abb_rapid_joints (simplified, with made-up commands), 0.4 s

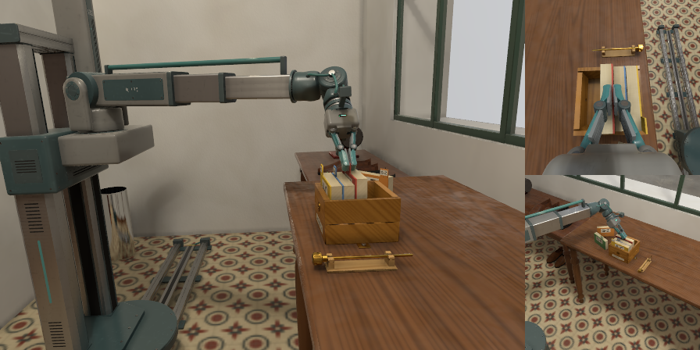R joints 20 88 136 163 -42 -74 -103, 766 -418 934, 1 -70 -72, -100 -1 -1, 2. Torso joints 630. Camera 596 -1184 1090, -2 97 -22, 100 1 -5
MoveAbsJ [20.0,88.2,135.8,163.0,-42.5,-74.2,-103.5], v10, fine, tool0;
g_MoveTo 2.2;
Set_torso [630.3];

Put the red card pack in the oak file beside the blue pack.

MoveAbsJ [20.1,87.2,135.9,162.9,-42.6,-73.4,-102.8], v40, fine, tool0;
g_MoveTo 0.0;
